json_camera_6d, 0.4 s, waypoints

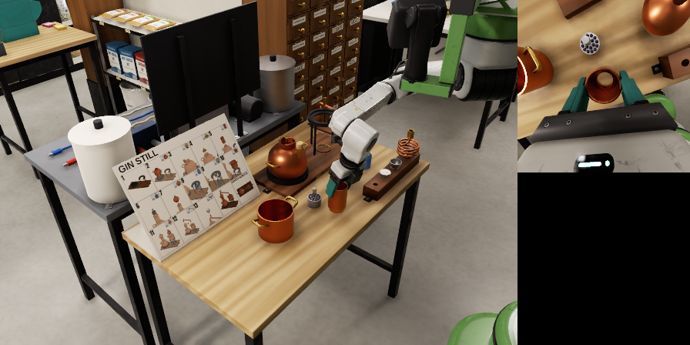R 243 48 1369, -15 64 76, 82 -34 45, 56. Base. Camera 921, -4 -83 -56
{"arm": {"position": [0.243, 0.048, 1.369], "rotation": [-0.547, -0.689, 0.476, 0.824, -0.343, 0.450], "gripper": 0.056}, "base": [0.000, 0.000, 0.000]}

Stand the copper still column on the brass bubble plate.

{"arm": {"position": [0.179, -0.102, 1.376], "rotation": [-0.647, -0.640, 0.415, 0.740, -0.395, 0.544], "gripper": 0.047}, "base": [0.000, 0.000, 0.000]}
